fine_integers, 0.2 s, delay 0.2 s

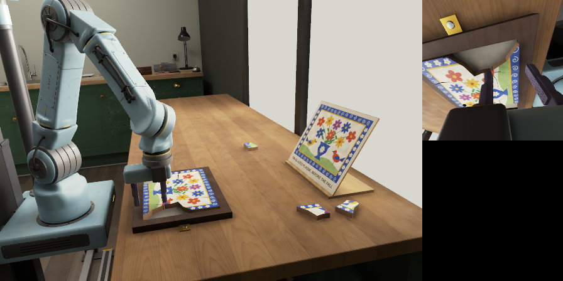R 357 -251 47, 0 0 -100, -100 0 0, 53. Base. Camera 358 -933 397, 18 94 -30, 98 -20 -5
35679,-25108,4664,-22211,22210,58,5256,0,0,0

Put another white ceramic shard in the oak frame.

35656,-25081,7767,-22226,22204,54,5256,1,2,0
